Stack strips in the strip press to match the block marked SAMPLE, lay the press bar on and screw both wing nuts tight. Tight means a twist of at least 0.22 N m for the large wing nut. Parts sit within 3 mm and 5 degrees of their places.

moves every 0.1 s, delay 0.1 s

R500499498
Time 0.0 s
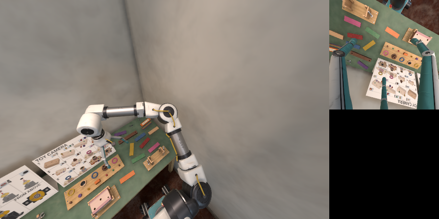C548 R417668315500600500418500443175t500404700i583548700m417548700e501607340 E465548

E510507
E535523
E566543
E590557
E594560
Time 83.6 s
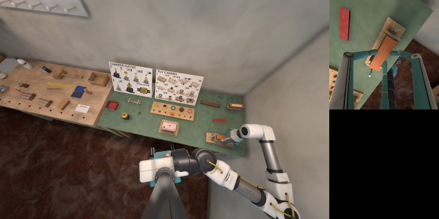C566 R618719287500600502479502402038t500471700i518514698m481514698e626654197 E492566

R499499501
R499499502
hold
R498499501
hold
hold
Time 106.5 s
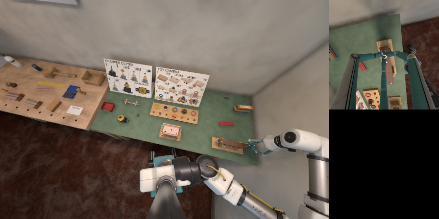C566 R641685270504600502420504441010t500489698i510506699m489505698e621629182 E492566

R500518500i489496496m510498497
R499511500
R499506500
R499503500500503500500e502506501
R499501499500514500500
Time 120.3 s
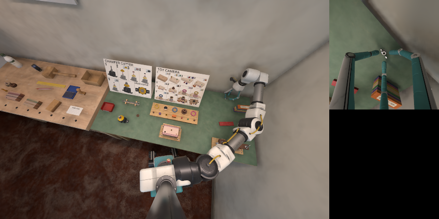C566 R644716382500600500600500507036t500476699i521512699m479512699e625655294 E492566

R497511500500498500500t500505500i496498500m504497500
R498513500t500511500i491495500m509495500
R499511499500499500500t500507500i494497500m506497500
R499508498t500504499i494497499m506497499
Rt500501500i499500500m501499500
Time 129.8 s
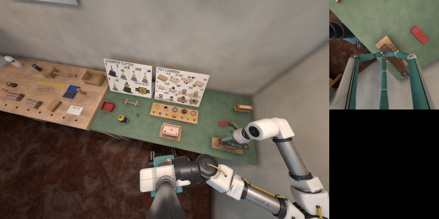C566 R600681279500600500599500516011t500489698i511507699m491506699e630626197 E492566

Rm509497497
hold
Ri490495496
R499502500
R498511500
R498521500
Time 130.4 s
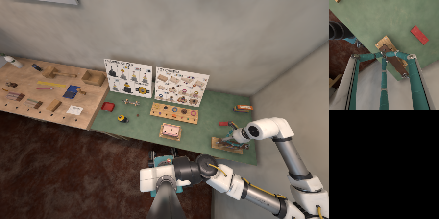C566 R600682279500600500599500516010t500489699i511507699m491506699e630626197 E492566

R498526500
R498524500501500500500
R498517499
R498510499
R498505499
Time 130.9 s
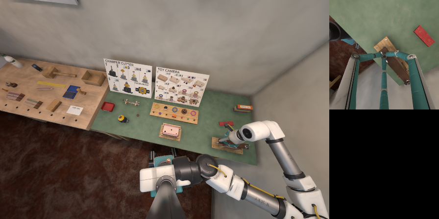C566 R600692279500600500599500516010t500489699i511507699m491506699e629628195 E492566

R499503500500504500500
R499501500500516500500
R499500500500531500500
R498500501500546500500
R498500501500556500500e492481496
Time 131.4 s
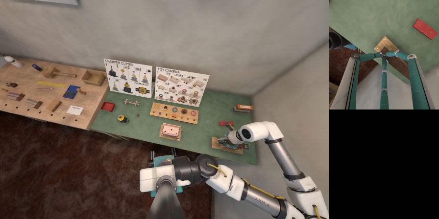C566 R600693279500600500600500494010t500489699i511506699m491506698e629626195 E492566

R499500501500559500500
R499499501500554500500
R499496501500536500500
R499494501t501505498i489495496m507496497
Rt501504499m505496498
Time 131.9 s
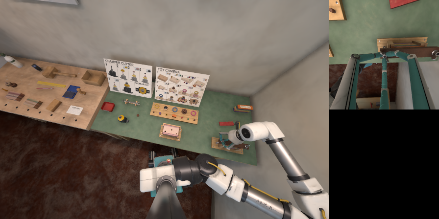C566 R599693279500600500570500429010t500489699i511507699m492506699e625617194 E492566

Rt501505498i488494496m507495497
hold
R499496500t501505498i490495496m507496497
Rt501504499i491496497m506497498
R499497500501505500500t501503499i492496497m505497498
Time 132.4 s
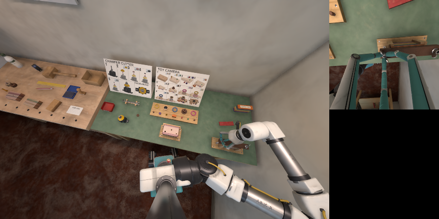C566 R599692279500600500569500428010t500489699i511507699m491506699e625616194 E492566

R499499500500521500500e504509500
R499500500500539500500t500502499i493497497m504498498e502505500
R499500501500555500500i494497497e503505502
R499499501500563500500i492496497e499498500
R499499501500566500500t500506498i489494496m508496497e499498500
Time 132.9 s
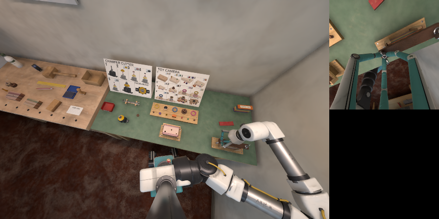C566 R599693279500600500528500404011t500489699i511507699m491506699e625618194 E492566

R500499500500559500500t500504499i492495497m506496498e500501500
R500497499500538500500t500501500i498499500m501499500
R500495498500518500500t500499500i501500500m499500500
R499493497t500498500i501501500m498501500
R499492497t500498500i502501500m498501500
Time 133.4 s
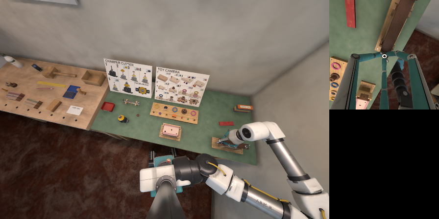C566 R600692279499600500465500406013t500488699i512507699m490506699e625618193 E492566

R498493496t500498500i502502500m497502500
R498496495t500493500i506504500m494504500e499504496
R498498495t500486499i511506500m489506500e501509496
R498498495t500482499i511506500m488507500e503513497
R498499496t500485499e504515498
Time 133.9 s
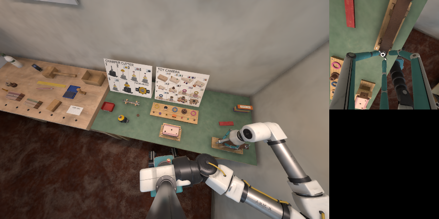C566 R599691278500600500465500407036t500474699i521513699m481512699e625618192 E492566

R499499496500499500500t500496500e503515497
R503499495500496500500t500503501m498500501
R508499492500492500500t500505501
R511499487500490500500
R510499482500490500500t500503500
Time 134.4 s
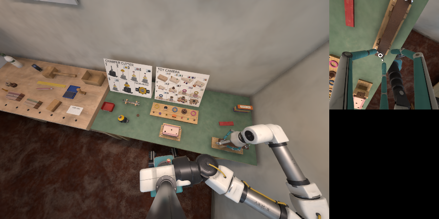C566 R600691276499600501469500405049t500467700i526515699m474515700e625624190 E492566

R504499478500490499500
R497499478500490499500t500503500
R489499481499490499500t500504500
R483499487499490500500t500505499e492500490
R479499496500489500500e499496500
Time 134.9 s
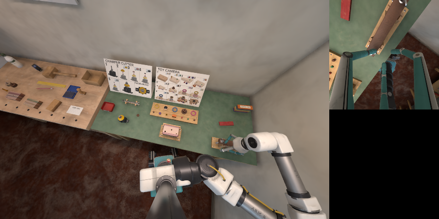C566 R601691267500600500485500401049t500467700i526515699m474515700e619627180 E492566

R479499505500489500500t500505499e507496510
R483499513500489500500
R489500519500490500500
R498500523500490501500t500497500
R506500523500490501500t500495501
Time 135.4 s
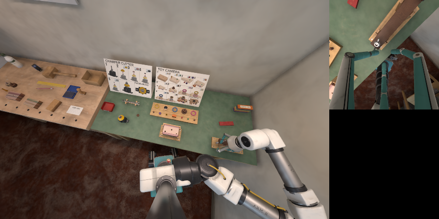C566 R595691271500600500501500400044t500476699i526515699m474515700e622625185 E492566

R515499519500490500500t500493501
R520499513500490500500t500493501
R524499504500490500500t500494501
R523499495500490500500
R520499487501490499500
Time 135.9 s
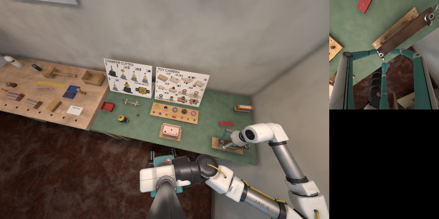C566 R601691277499600500515500401048t500469699i526515699m474515700e627626192 E492566

R514499481501490499500
R505499478500490499500
R497500478500490499500t500503500
R489500483500490500500t500505499
R483499488500490500500t500506499e496509493
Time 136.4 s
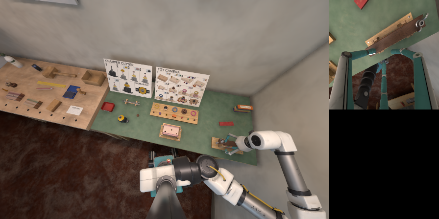C566 R606691269500600501532501405051t500464700i526515699m474515700e621630182 E492566

R479499496499489500500t500507499
R478499505499489500500t500505499
R481499514500489500500t500502500
R487499520500489500500t500499500
R496499523500489500500t500497501
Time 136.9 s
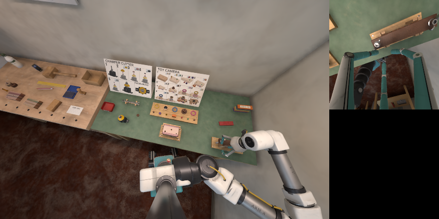C566 R599691270500600500546500411044t500475699i526515699m474515700e623632184 E492566

R505499524500490500500t500495501
R513499521500490500500t500494501
R519499515500490500500t500494501
R523499506500490500500t500495501
R523499498501490500500t500497500
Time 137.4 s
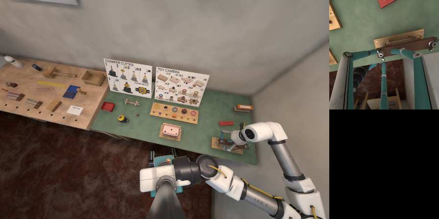C566 R603691278500600500560500420049t500469700i526515699m474515700e629631194 E492566

R520499489501490500500e491512481
R514500483500490500500t500501500
R506500480500490499500t500504500
R498499479500490499500t500506499
R489499482500490499500t500506499
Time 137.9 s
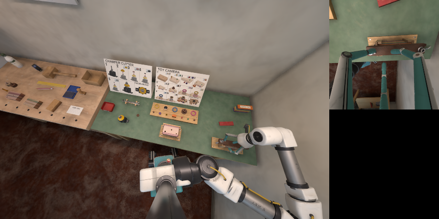C566 R610692273499600500572501430051t500465700i526515699m474515700e626635187 E492566

R482499487500490500500t500507499
R478499496499489500500
R477499504500489500500
R480499514500489500500
R486499520500490500500t500497501
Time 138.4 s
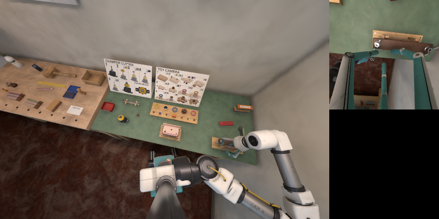C566 R603692270500600500582500442044t500475699i526515699m474515700e624636185 E492566

R494499524500490500500t500495501
R503499525500490500500t500494501
R511499522500490500500t500494501e512505521
R517499516500490500500
R521499508500490500500t500498500
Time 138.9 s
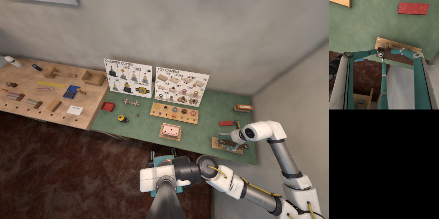C566 R603692280500600500590500456049t500468700i526515699m474515700e631635196 E492566

R522499500500490500500
R519500491500490500500
R514500485501490499500t500503499
R506499480501490499500t500505499
R498499479500490499500t500506499
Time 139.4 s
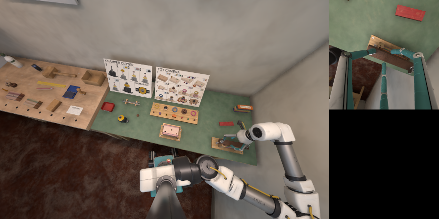C566 R612692278499600500595501470051t500465700i526515699m474515700e630637193 E492566

R489499482499490500500t500507499
R482500487499489500500
R478499495500489500500t500501500
R477499503500489500500e507505511
R482499511500490500500t500496501
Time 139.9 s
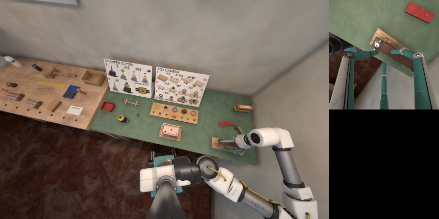C566 R607692273500600500599500485044t500475698i526515699m474515700e627639188 E492566

R488499513500491500500t500495501
R494499509500494500500t500494501
R497499504t500495501
Rt500495501
Rt500495501
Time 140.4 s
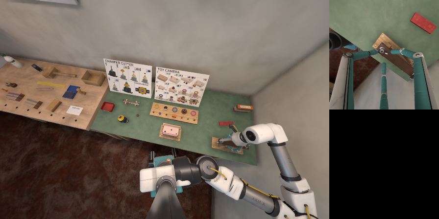C566 R603692276500600500600500495047t500471699i526515699m474515700e630639194 E492566

hold
hold
hold
R499499502500487500500t500503500i497498500m504498500e498491497
R498499503500476500500t500505500i496497500m505497500
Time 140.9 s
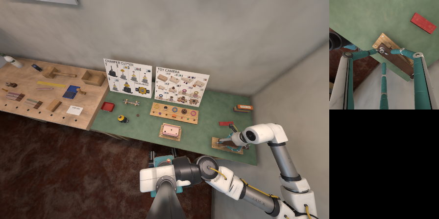C566 R603692276500600500600500496048t500469700i526515699m474515700e630639194 E492566

R497499503500471500500t500506500m505497500
R496500502500476500500t500506500i496498501m505497500
R496500500500484500500t500506500i496498501
R496500499t500505499i495497499m506497499
R496500499500500500500t500514496i483490494m517490494
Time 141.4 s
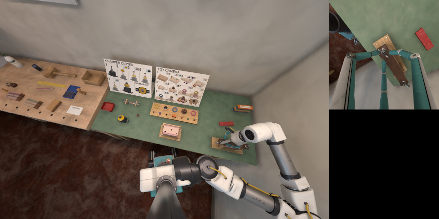C566 R602693277500600500596500529033t500477700i520512700m481511700e631638195 E492566

R496499499500508500500t500500499i499500500m500501500
R497499499500517500500t500496501i504502501
R496499497500526500500i507504502m490506503
R496499497500536500500i503502501
R495499498500545500500i501500500
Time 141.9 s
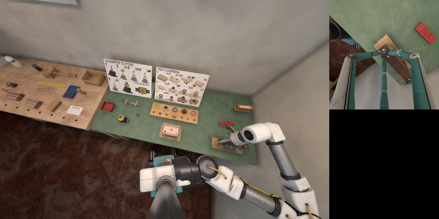C566 R601693277500600500600500509030t500479699i519511699m482511699e631637195 E492566

R494499499500553500500
R493499500500560500500e495485495
R493499500500564500500i499500500e496488497
R494499501500566500500e496487498
R494499502500566500500e494480499
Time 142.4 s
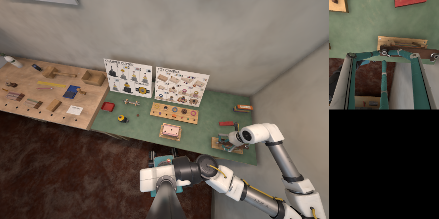C566 R599693277500600500573500431030t500479699i519511699m482511699e628630193 E492566

R494499503500566500500e493476499
R495499504500566500500e492474500
R496499505500566500500t500501501e491473501
R498499505500566500500i498500500e494480503
R498499505500565500500e499492505
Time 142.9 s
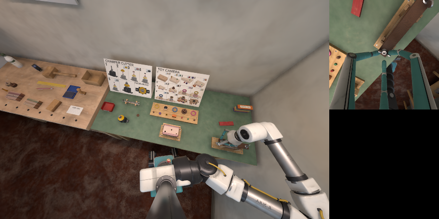C566 R597693278500600500481500402030t500479700i519511700m482511699e626619193 E492566

R500499505500563500500e502498505
R500499504500560500500t500500499e500493504
R501499504500556500500t500500499e499492503
R502499502500552500500i495501499e500498501
R503499500500547500500
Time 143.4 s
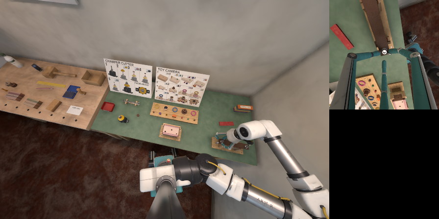C566 R598693281500600500411500454032t500480699i524509701m482511699e626615195 E492566

R504499499500544500500t500498500i489503498e497495498
R503499498500540500500i487503498e500501498
R502499497500537500500t500496501i485503498e501505498
R502499496500533500500i484503497
R501499495499530500500t500495501i481503497
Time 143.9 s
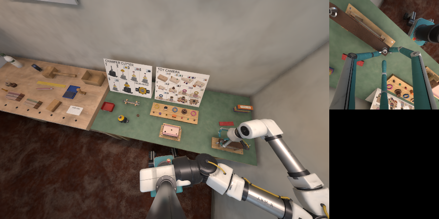C566 R599693282500600501401500513033t500482699i528508701m482511699e626614196 E492566

R500499494500521500500t500494501i479503496
Rt500493502i477503496
Rt500492502i475503496
Rt500491502i474503495
Ri472503495
Rt500490502i471504494
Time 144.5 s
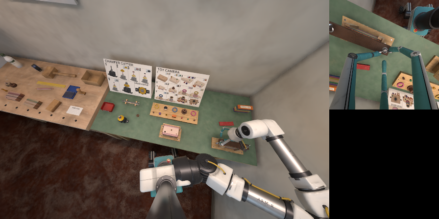C566 R599693282500600501406500533033t500482699i529507701m482511699e624612195 E492566

Ri469504493
Rt500489502i468504493
R498499494499501500500t500486502i469506493m497501500
R498495494499494500500t500480502i472509493m494504500
R499491494500484500500t500479501i473510492m494503500e502510497
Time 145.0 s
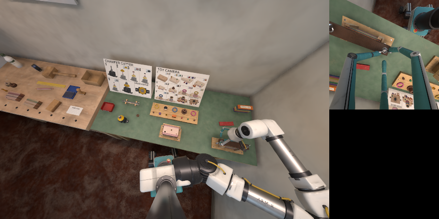C566 R599693282500600501406500533033t500481699i527507701m481511699e624612196 E492566

R502485494500471500500t500478501i473511492e504516494
R507480493501459500500t500479501i474512492e505521494
R513483496501449500500t500499500i479508493e506525494
R518492497500443500500t500511500i500499500e506527494
R521499494500440499500t500513500i517498506e505530493
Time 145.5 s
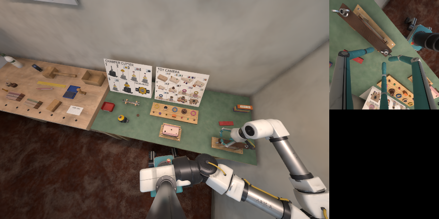C566 R601688281500600501401500487048t500458700i500521693m475514700e626619195 E492566

R522500493500440499500i521497507e504529492
R522500493500439499500i517495504e503528493
R522500493500439499500e501524494
R522499493500439499500e501524494
R522499493500439499500e501523495
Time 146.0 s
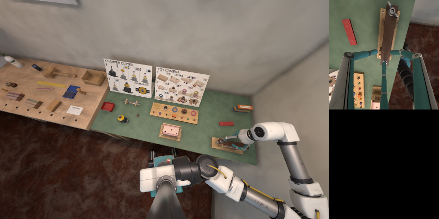C566 R611688278499600500450500413044t500471700i523515699m475514700e628630192 E492566

R522499493500439500500
R522500494500439500500e496506492
R522500493500439499500e495502492
R521500493500439499500e497505493
R521499493500439499500e497504493
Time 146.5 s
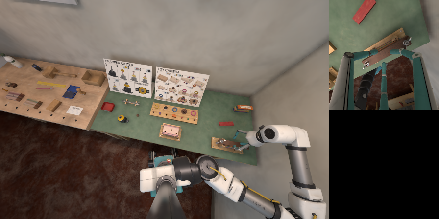C566 R622688275499600500539501408044t500471700i524514699m475514700e627636188 E492566

R522499494500439500500e496499493
R522499493500439499500
R522500493501439499500
R522500494501439499500e497501496
R522500494500439500500e498498497
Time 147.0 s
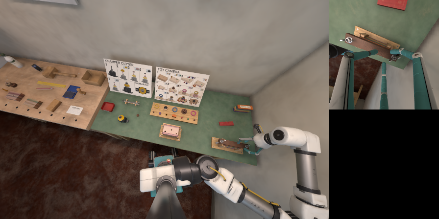C566 R632688272500600500597500475044t500471700i524514699m475514700e625638186 E492566

R521499494500441499500
R519499494500445499500
R515499495500456500500
R511499496500467500500
R506499498500479500500
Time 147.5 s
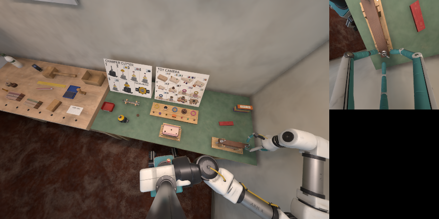C566 R641689270500600501583500556044t500471700i524514699m475514700e624639185 E492566

R503499499500487499500
hold
hold
hold
R499501500t500504500i498499500m503499500e502505503
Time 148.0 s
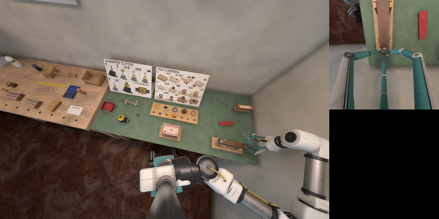C566 R643689270500600500569500572044t500471700i524514699m475514700e624639185 E492566

R499504500t500506500i496498500m505498500
R499507500500503500500t500506500
R499508499500508500500t500504500i496498500m504498500
R499506498500517500500t500509497i490494497m510494497
R498504497500526500500t500501500i499499500m501499500
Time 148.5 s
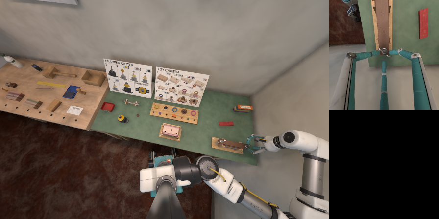C566 R643691269500600500572500570033t500478700i520512699m480512700e624640184 E492566

R497501497500536500500i501500500e498496498
R496500497500544500500t500496501i502502501
R495499497500553500500i500501501e498494498
R494499497500559500500e496491496
R494499499500564500500i497502500e497490498
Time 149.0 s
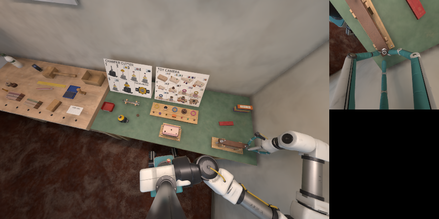C566 R642692268500600500598500522030t500480699i521510700m482511699e623638183 E492566

R494499500500566500500i495502500e497489499
R494499501500566500500t500498501
R494499502500566500500i493503499
R494499503500566500500t500498501i493503499e497483501
R495500504500566500500t500498500i492504499e499485504
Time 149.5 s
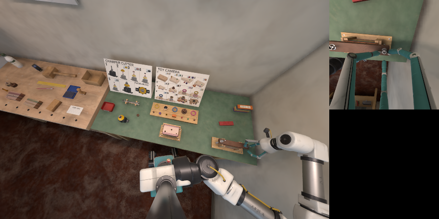C566 R640692268500600500573500432031t500479700i522509700m482511699e621632181 E492566

R496500505500564500500i491504499e499486504
R498500505500561500500e499485504
R499499505500556500500i490504498e499485505
R500499504500552500500i489504498e499484505
R501499503500547500500t500496501e499486504
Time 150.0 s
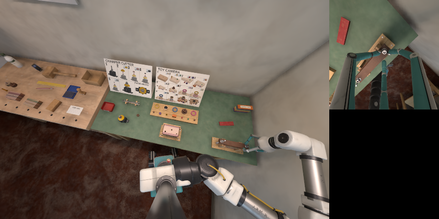C566 R638692269499600500497500400031t500480699i522510700m482511699e620625182 E492566

R502499503500544500500i484505498
R503499502500540500500i483505497
R503500501500537500500i482506497e500492504
R502500501500533500500t500496501i483505497e504506503
R502499499500529500500t500495501i481506496e505511502
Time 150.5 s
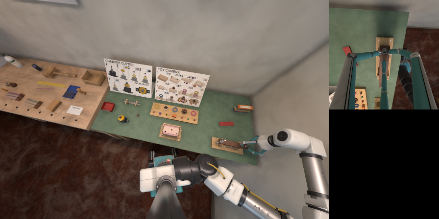C566 R638692271499600500433500426032t500480699i524510700m482511699e620619183 E492566

R503499498499521500500t500494501i477506496
Rt500493501i476506495
Ri474507495
Rt500492501i472507494
Rt500491502i471507494
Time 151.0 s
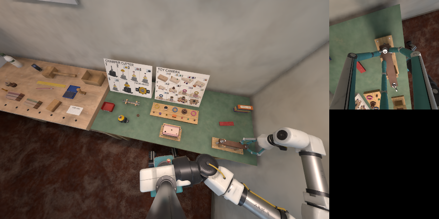C566 R638692272499600500417499445033t500482699i527508701m482511699e621621184 E492566

Ri469507493
Rt500490502i467507493
Rt500490502i466508492
R502499495500502499500t500486502i467509492m497501500
R502495495500497499500t500480501i470512492m494504500
R502489495500490500500t500483502i466511491m498501500e501505498
R502479494501482500500t500477501i471515492m495503500e500505498
R502465494501476500500t500470501i477520493m492505500e500503498
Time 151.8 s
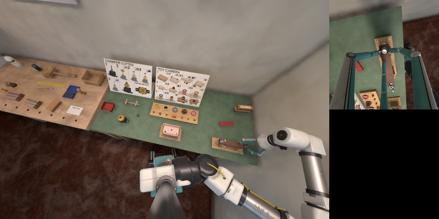C566 R638692271499600499422499437037t500478699i525510700m478513699e621622184 E492566

R498448490501477499500t500474500i481518492m491505500e497495498
R494440489500481499500t500501500i513504502e496490499
R494444489500487500500t500512500i525493506
R495454490500491500500t500512500i524491506
R497472494500494500500t500506500i515493503
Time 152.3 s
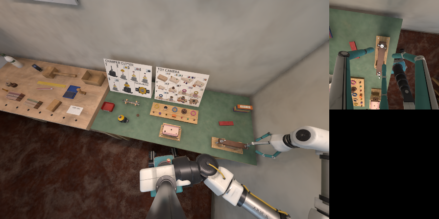C566 R637670268500600500444500417059t500460700i522523698m468518700e618620183 E492566

R498485497t500502500i506497501
R499494499
hold
hold
hold
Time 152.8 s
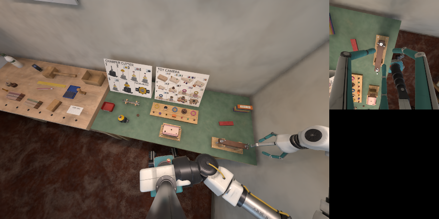C566 R637665267500600500447500415060t500463700i531518699m468518700e617618183 E492566

hold
hold
hold
hold
hold
